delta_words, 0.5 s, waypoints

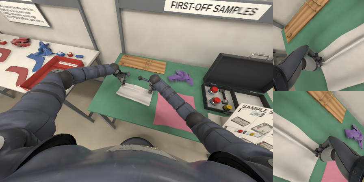R 115 671 416, -10 95 -29, 32 31 90, 0, tips 15 44 124, 24 48 125, 6 44 123, -10 43 56, -22 42 51. L -125 671 505, -10 95 -30, -32 -31 -89, 0, tips 16 -40 125, 27 -49 125, 6 -47 125, -11 -43 56, -22 -42 51. Base. Head 6 57. Camera 1546, 0 84 54, 100 0 0

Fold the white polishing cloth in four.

R right 5 down 2 away 7 tipaway 0t503527487i495486494m499492495r500500500l500500500 L left 1 down 1 away 1t503470486i492514494m498511493r500500500l501501500 B500500500 E501500
